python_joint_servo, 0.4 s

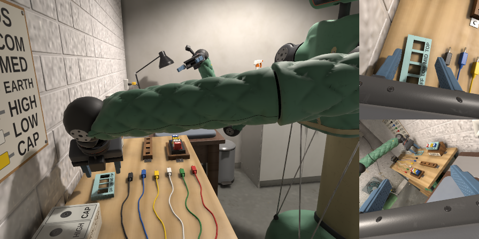R joints 19 29 34 132 -89 92 6, 584 -422 300, 64 73 -23, 63 -68 -38, 110. L joints 87 33 -96 60 -54 68 -73, 1007 187 47, -2 -58 -81, -100 3 0, 63. Torso joints 573. Base. Camera 947 764 320, -25 -94 -25, -97 26 -2
right.servo_j([0.326, 0.506, 0.600, 2.296, -1.561, 1.604, 0.104])
right.gripper.move(0.110)
left.servo_j([1.520, 0.570, -1.678, 1.048, -0.943, 1.192, -1.279])
left.gripper.move(0.063)
torso.move(0.573)
base.move(0.000, 0.000, 0.000)

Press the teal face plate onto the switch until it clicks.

left.servo_j([1.512, 0.564, -1.677, 1.029, -0.943, 1.190, -1.284])
